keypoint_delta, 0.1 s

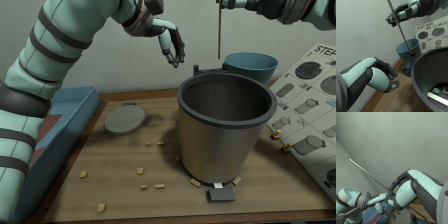R 94 12 327, -98 8 -18, -19 -12 97, 0, tips 14 32 90, 16 44 92, 6 38 52. L 14 122 338, 31 95 -1, -47 15 -87, 9, tips 13 -29 103, 19 -51 105, 5 -51 104. Base. Camera 1233, -5 65 76, 100 8 0

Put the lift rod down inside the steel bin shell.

R506506510496471512498473522t500504498i501495497m500500500 L509504503504499498508496508t500504502i501498501m500498501 B500500500
